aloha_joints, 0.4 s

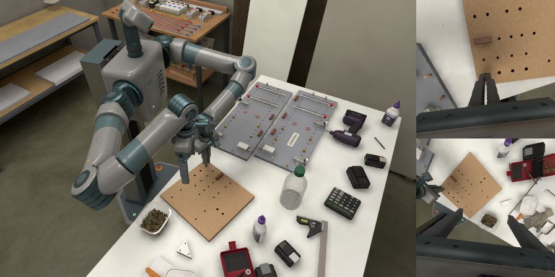R joints 103 71 -71 123 -68 113 -133, 425 -399 1164, 0 0 -100, 18 -98 0, 122. L joints 89 -2 -108 111 81 -74 87, 396 -116 854, 0 0 -100, -47 -88 0, 6. Torso joints 719. Base. Camera 696 -1010 1971, -22 67 -71, 96 29 -2
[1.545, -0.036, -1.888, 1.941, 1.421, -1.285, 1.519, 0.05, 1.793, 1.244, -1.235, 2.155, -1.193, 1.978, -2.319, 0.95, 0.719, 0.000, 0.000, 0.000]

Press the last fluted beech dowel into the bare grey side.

[1.680, 0.069, -1.786, 2.042, 1.569, -1.336, 1.492, 0.00, 1.798, 1.241, -1.232, 2.151, -1.188, 1.985, -2.317, 0.95, 0.716, 0.000, 0.000, 0.000]
